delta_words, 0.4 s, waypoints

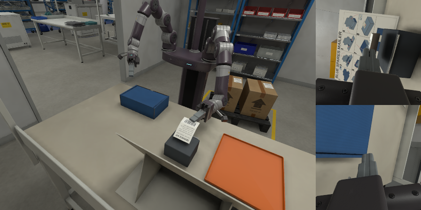R -151 409 936, 0 67 -74, -3 -74 -67, 0. L 181 457 560, -74 8 -67, 5 100 7, 0. Base. Camera 592, 2 56 83, 100 -4 0

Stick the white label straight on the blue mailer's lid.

R left 1 L left 82 up 25 away 131 ccw 2 close 1 B500500500
